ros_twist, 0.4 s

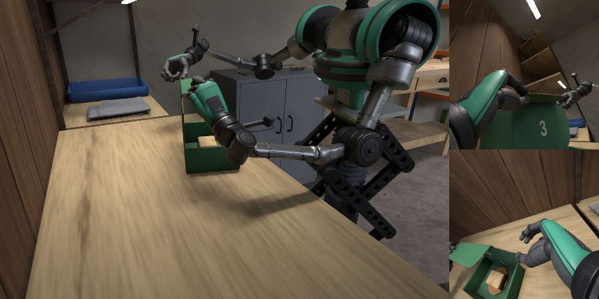R 603 -164 1058, 2 88 -48, 100 -2 -1, 28, tips 15 25 125, 24 68 125, 7 68 125, -10 40 66, -21 39 60. L 560 141 1071, 27 -96 -8, -26 0 -96, 0, tips 15 -42 124, 24 -52 126, 7 -55 125, -10 -43 56, -22 -42 51. Base. Camera 642 912 1241, -18 -90 -40, -98 20 -1

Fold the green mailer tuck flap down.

right_twist: {linear: {x: -0.001, y: 0.000, z: 0.001}, angular: {x: 0.00, y: 0.00, z: 0.00}}
right_gripper: {position: 0.028}
right_thumb: {thumb_x: 0.000, thumb_y: 0.000, thumb_z: 0.000}
right_index: {index_x: 0.000, index_y: 0.000, index_z: 0.000}
right_middle: {middle_x: 0.000, middle_y: 0.000, middle_z: 0.000}
right_ring: {ring_x: 0.000, ring_y: 0.000, ring_z: 0.000}
right_little: {little_x: 0.000, little_y: 0.000, little_z: 0.000}
left_twist: {linear: {x: 0.011, y: 0.004, z: -0.042}, angular: {x: -0.02, y: -0.69, z: 0.00}}
left_gripper: {position: 0.000}
left_thumb: {thumb_x: 0.000, thumb_y: 0.000, thumb_z: 0.000}
left_index: {index_x: 0.001, index_y: -0.005, index_z: 0.003}
left_middle: {middle_x: 0.000, middle_y: 0.000, middle_z: 0.000}
left_ring: {ring_x: 0.000, ring_y: 0.000, ring_z: 0.000}
left_little: {little_x: 0.000, little_y: 0.000, little_z: 0.000}
cmd_vel: {linear: {x: 0.000, y: 0.000}, angular: {z: 0.000}}
